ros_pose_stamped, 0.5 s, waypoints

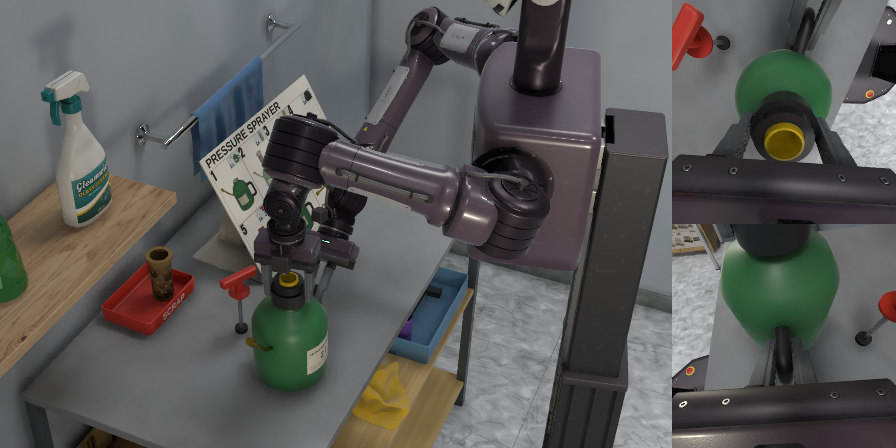R 423 -76 889, 18 72 -67, 97 -24 0, 16. L 446 15 972, 0 0 -100, -100 6 0, 66. Base. Camera 77 1443 2220, 16 -79 -60, -98 -20 1
right_pose: {position: {x: 0.4229, y: -0.0764, z: 0.8887}, orientation: {x: -0.720, y: -0.562, z: -0.321, w: 0.251}}
right_gripper: {position: 0.0159}
left_pose: {position: {x: 0.4456, y: 0.0145, z: 0.9718}, orientation: {x: 0.685, y: -0.729, z: -0.002, w: 0.002}}
left_gripper: {position: 0.0656}
base: {forward: 0.0000, left: 0.0000, turn_left: 0.000}

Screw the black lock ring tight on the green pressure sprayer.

right_pose: {position: {x: 0.4237, y: -0.0761, z: 0.8890}, orientation: {x: -0.718, y: -0.564, z: -0.321, w: 0.252}}
right_gripper: {position: 0.0000}
left_pose: {position: {x: 0.4459, y: 0.0130, z: 0.9723}, orientation: {x: 0.573, y: -0.819, z: -0.001, w: 0.001}}
left_gripper: {position: 0.0558}
